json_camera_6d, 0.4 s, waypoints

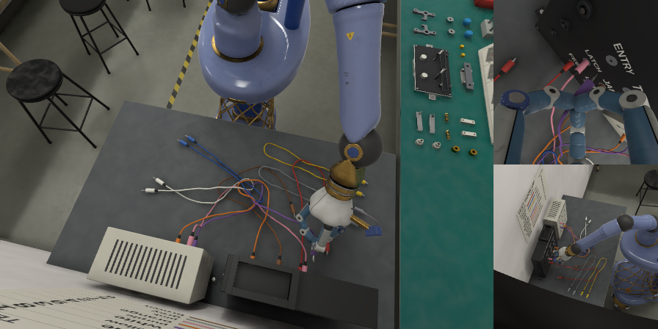R 152 175 626, -19 82 54, -94 0 -33, 0, tips 0 -9 133, 5 3 130, -6 6 134. Base. Camera 809, 2 -39 -92
{"arm": {"position": [0.152, 0.175, 0.626], "rotation": [0.272, 0.570, -0.775, -0.943, -0.003, -0.334], "gripper": 0.000, "thumb": [0.000, -0.009, 0.133], "index": [0.005, 0.003, 0.130], "middle": [-0.006, 0.006, 0.134]}, "base": [0.000, 0.000, 0.000]}

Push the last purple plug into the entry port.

{"arm": {"position": [0.147, 0.191, 0.625], "rotation": [0.271, 0.566, -0.779, -0.944, -0.001, -0.330], "gripper": 0.000, "thumb": [0.000, 0.002, 0.125], "index": [-0.005, -0.003, 0.122], "middle": [0.009, -0.005, 0.120]}, "base": [0.000, 0.000, 0.000]}
